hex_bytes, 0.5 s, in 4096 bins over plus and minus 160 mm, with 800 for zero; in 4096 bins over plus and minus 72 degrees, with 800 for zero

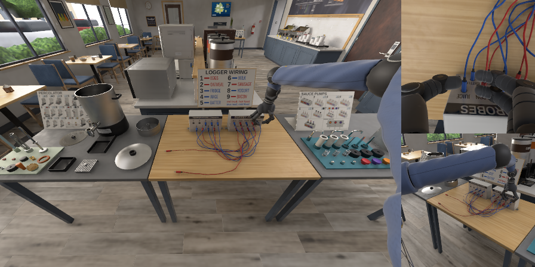R 430 598 825, 0 100 9, -100 0 0, 22, tips 0 -22 159, 15 21 160, -15 23 160. Base. Camera 711, 0 64 77, 100 0 0

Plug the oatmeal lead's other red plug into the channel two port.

BB8D0C7067EF8086F8CC68007C47FE80083C80180082F805800800800
